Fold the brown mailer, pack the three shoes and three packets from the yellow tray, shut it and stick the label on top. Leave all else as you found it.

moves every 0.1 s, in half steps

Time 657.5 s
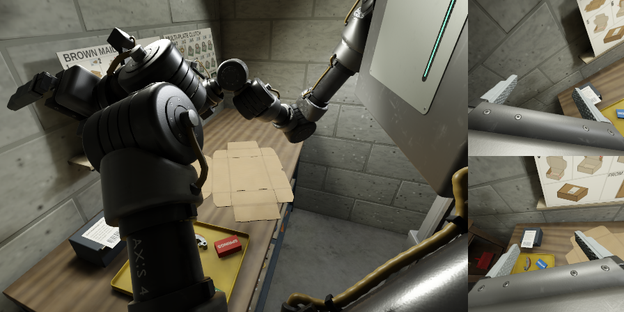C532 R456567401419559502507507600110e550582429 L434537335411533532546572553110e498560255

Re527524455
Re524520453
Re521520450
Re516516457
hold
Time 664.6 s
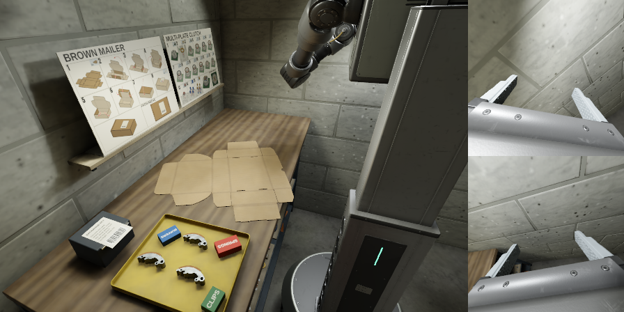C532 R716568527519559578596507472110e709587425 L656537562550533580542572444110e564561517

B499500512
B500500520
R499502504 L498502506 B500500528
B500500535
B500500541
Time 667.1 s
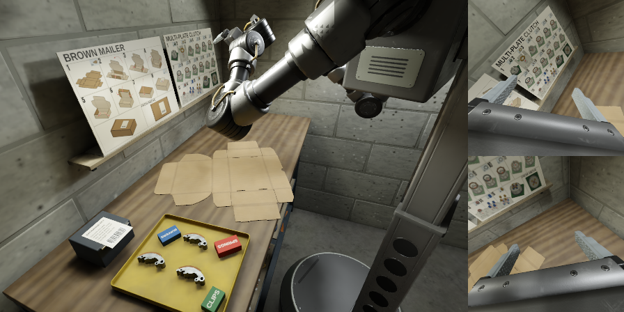C532 R546567538434559547562507578110e636587493 L490537496446533577568572517110e498562395

B500500577
B500500572
B500500567
R502500501 L502500501 B500500562
B500500557
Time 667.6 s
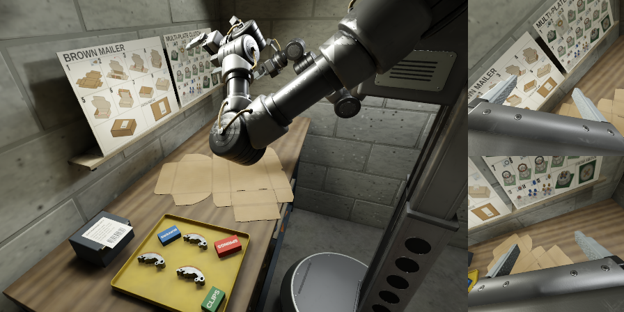C532 R517567517425559531543507590110e614587493 L473537464430533563562572532110e504562364

B500500552
R502500501 L502500501 B500500545
B500500538
B500500531
R503498502 B500500525
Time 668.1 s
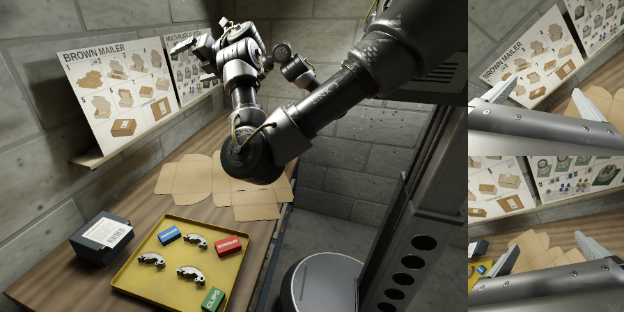C532 R499567497421559518526507596110e600587491 L465537437420533550556572542110e511561347

B500500518
R503500502500502500500 L502500504 B500500511
hold
hold
R500500500
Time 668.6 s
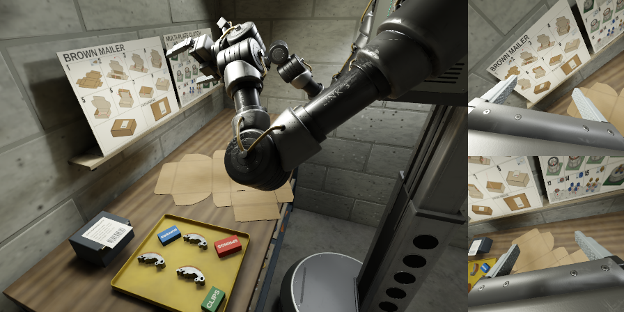C532 R496567493421559515524507597110e597587493 L464537432418533547554572544110e513560342

hold
hold
hold
hold
hold
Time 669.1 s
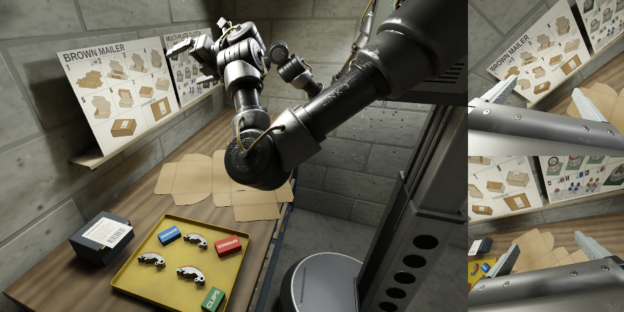C532 R496567493421559515524507597110e597587492 L464537432418533547554572544110e513561343

R497554513497502485477 L518548494502488484486
R494608523495504468460 L534598486505476468472
R493648528491506457460 L548634482506468457500
R494648531491506457460 L546632480506468457470
R495648532491506457460 L548632484506468457500
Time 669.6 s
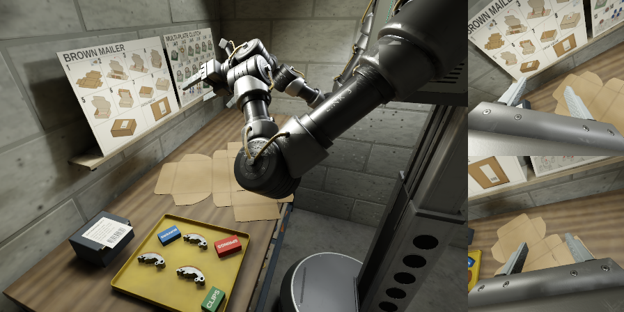C532 R495591498437576514528505596067e596588482 L471558429421551534560556557069e518566343

R497644533492506455460 L550632486505470458484
R497642533492506455465 L551632484505468458500
R497640533491506457462 L551634484506468457485
R497630526491504460500 L551632484506468457500
R500608523493504467500 L552630482506468457485
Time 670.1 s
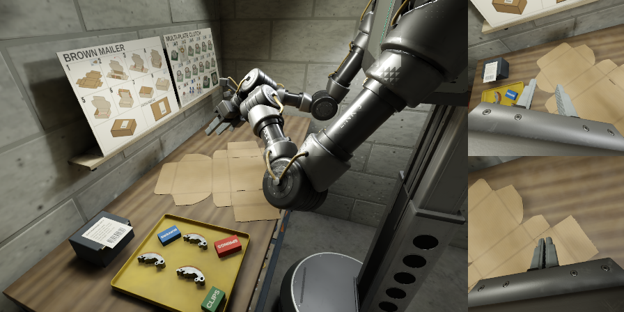C532 R494625506468594510533502594000e586584482 L483589425437575518559531575038e533578346

R499566514496502479500 L554628484506468457500
L555626485506468457485
L557626486506470457500
L556622488505470458489
L550612488504472462500
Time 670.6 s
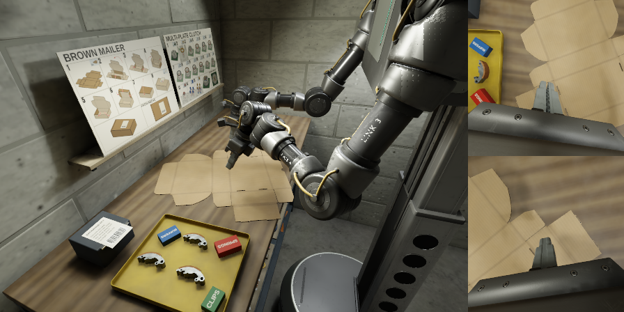C532 R494633508477597508534500594000e582582484 L496620422464593510544508589000e554588352

L541596489505476468500
L525558494503486480500
L512526497
L503502500500498500500
L501500498
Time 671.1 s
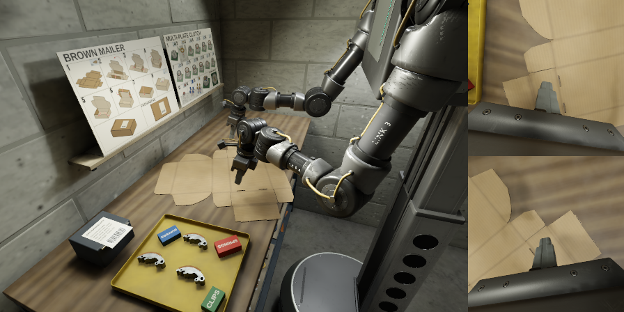C532 R494633508477597508534500594000e582582484 L501633421478597508534500594000e563591357

hold
hold
hold
hold
L498500499
hold
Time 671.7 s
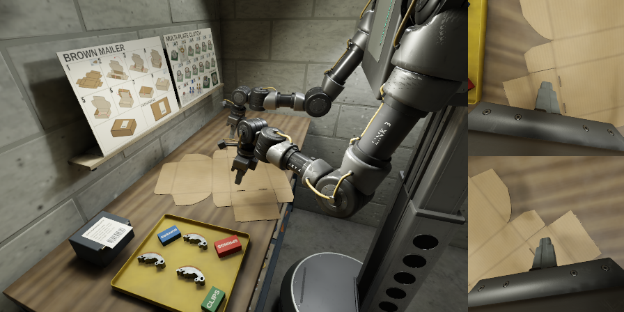C532 R494633508477597508534500594000e582582484 L501633420477597508534500594000e563590356

hold
hold
R502532497 L502530497
R503562492 L505560494
R506584489 L509582489
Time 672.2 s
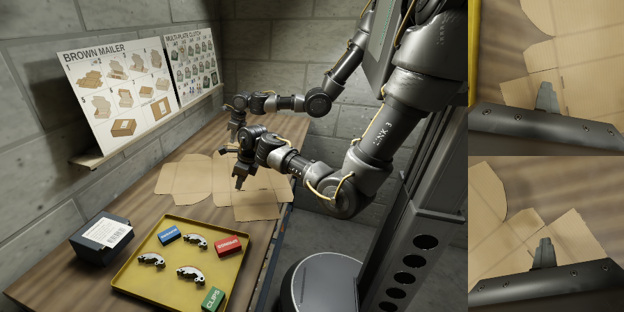C532 R494640507477597508534500594000e582582483 L502640420477597508534500594000e563591356

R503576490 L506578489
R503558492 L505560491
R502536497 L502538497
R502516501 L502516501
hold
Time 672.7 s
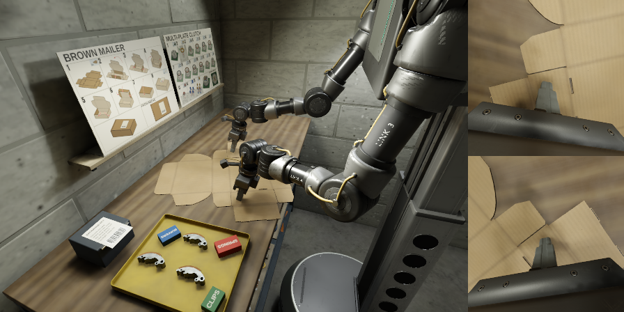C532 R495650505477597508534500594000e581581482 L502650418477597508534500594000e564591354

hold
R512506501 L494508501
R525506504 L486508502
R543506506 L475508503
R556506506 L466508504
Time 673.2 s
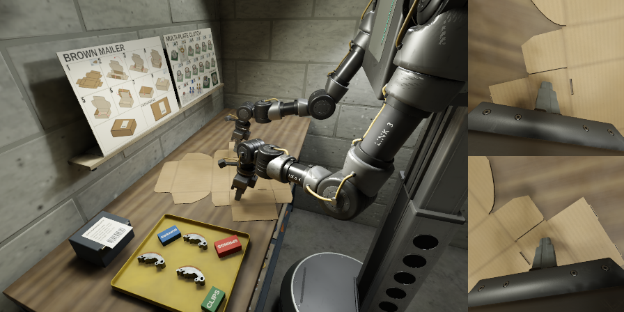C532 R499650506476597508534500594000e585584481 L501650419478597508534500594000e563591355

R563508504 L461508507
R570508499 L459508511
R571508497 L460508512
R568506495 L462508513
R558508495 L469508514
